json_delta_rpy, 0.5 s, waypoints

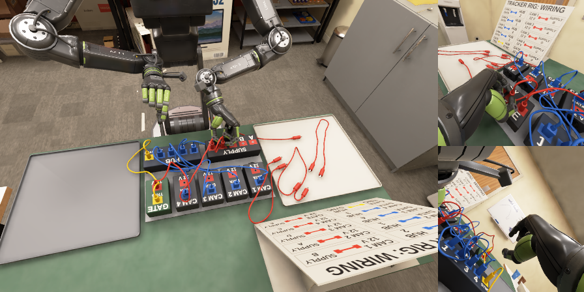R 496 -86 173, 85 -14 -51, 53 29 80, 19, tips 15 23 124, 15 70 125, 6 44 75, -10 40 66, -22 39 59. L 546 92 61, 64 -30 -71, -48 -88 -6, 1, tips 18 -35 107, 18 -57 110, 7 -45 63, -10 -43 56, -22 -42 51. Base. Camera 918 -28 625, -54 16 -82, 21 98 5

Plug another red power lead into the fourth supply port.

{"right": {"position": {"x": 0.0, "y": 0.1, "z": -0.2}, "rotation": {"roll": -0.1, "pitch": 0.0, "yaw": 0.0}, "thumb": {"thumb_x": 0.1, "thumb_y": -0.1, "thumb_z": -0.4}, "index": {"index_x": -0.5, "index_y": 0.2, "index_z": -0.1}, "middle": {"middle_x": -0.1, "middle_y": -0.8, "middle_z": 0.1}, "ring": {"ring_x": 0.0, "ring_y": -0.4, "ring_z": -0.1}, "little": {"little_x": 0.1, "little_y": 0.0, "little_z": 0.1}}, "left": {"position": {"x": -17.9, "y": 12.3, "z": 13.9}, "rotation": {"roll": 0.1, "pitch": 0.2, "yaw": 0.0}, "grip": 0.13, "thumb": {"thumb_x": 0.1, "thumb_y": 7.4, "thumb_z": -0.2}, "index": {"index_x": -0.9, "index_y": -9.5, "index_z": -1.1}, "middle": {"middle_x": 0.0, "middle_y": 1.7, "middle_z": 8.0}, "ring": {"ring_x": 0.0, "ring_y": 2.1, "ring_z": 5.2}, "little": {"little_x": 0.5, "little_y": 2.0, "little_z": 4.2}}, "base": {"forward": 0.1, "left": 0.1, "turn_left": 0.0}}
